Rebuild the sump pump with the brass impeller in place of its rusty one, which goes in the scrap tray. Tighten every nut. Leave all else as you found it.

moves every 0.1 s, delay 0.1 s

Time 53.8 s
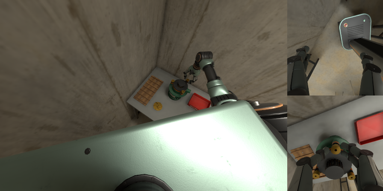C564 R595668366499600500553500415029t500477645i512523647m488522647e596608287 L432704224500600500600500494126t500575646i512426647m488426647e440597162

R500502499500526500500
R500500500500511500500
hold
hold
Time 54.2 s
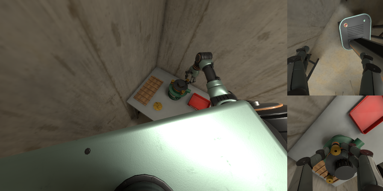C564 R596668366499600500524500403029t500477645i512523647m488522647e596609287 L432704224500600500600500494126t500575646i512426647m488426647e440597162

R499499499500499500500t500503500i500497500m500497500
R499499499500497500500t500510500i500494500m500490500
R500499499500495500500t500507500m500495500
R500499499500491500500t500505500i500494500m500495500
R500499499500481500500t500502499i500498499m500498499
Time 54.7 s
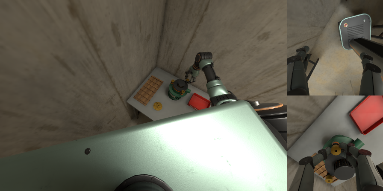C564 R596669366499600500528500404019t500482646i512519647m488517647e596609287 L432704224500600500600500494126t500575646i512426647m488426647e440597162

R499499499500470500500t500508497i500494498m500493498
R499499499500456500500t500515494i500489496m500489496
R499499498500446500500t500515494i500489496
R499498498501441500500t500512495i500491497m500492497
